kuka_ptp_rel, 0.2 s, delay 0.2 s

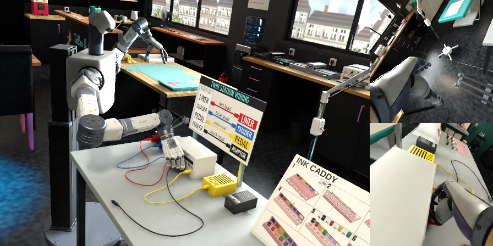R joints 50 67 -60 117 36 -92 115, 521 -378 21, 20 13 -97, 43 -90 -3, 0, tips 16 35 106, 19 55 108, 7 45 63, -10 43 56, -22 42 51. L joints 96 98 -40 135 107 -101 41, 299 359 322, 0 0 -100, -100 0 0, 96, tips 15 12 123, 21 -106 124, 4 -106 125, -13 -107 122, -28 -104 102. Torso joints 682. Base. Camera 537 -1699 726, -1 94 -35, 99 5 11

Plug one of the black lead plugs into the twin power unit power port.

R: PTP_REL {A1 0.63, A2 -2.47, A3 0.06, A4 -1.56, A5 -0.46, A6 -3.26, A7 2.20}
R: SET_thumb({thumb_x 0.6, thumb_y 0.8, thumb_z -1.0})
L: PTP_REL {A1 -0.12, A2 0.20, A3 -0.25, A4 -0.14, A5 -0.14, A6 0.28, A7 -0.31}
SET_base({forward -0.1, left -0.1, turn_left -0.04})
